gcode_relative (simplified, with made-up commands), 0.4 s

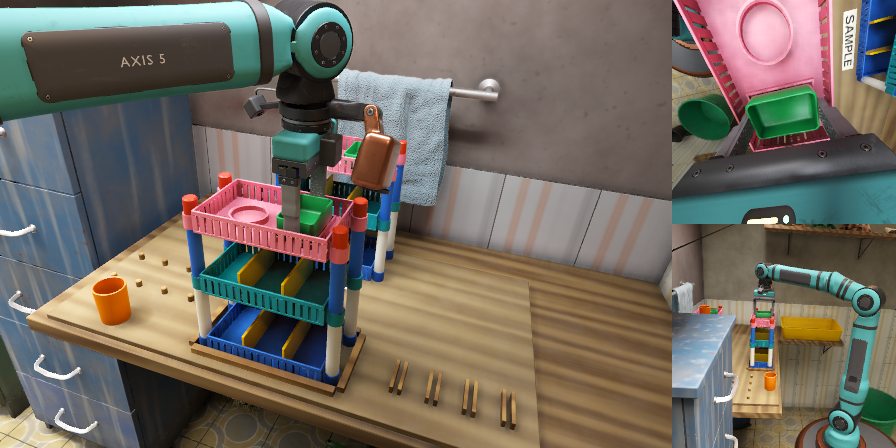R 560 -187 277, 0 0 -100, 97 25 0, 84. Camera 111 -514 563, 75 46 -48, 55 -84 5

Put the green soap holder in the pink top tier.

G91 G1 X0.1 Y0.6 Z-3.0 A0.0 B0.0 C0.0 S74.2
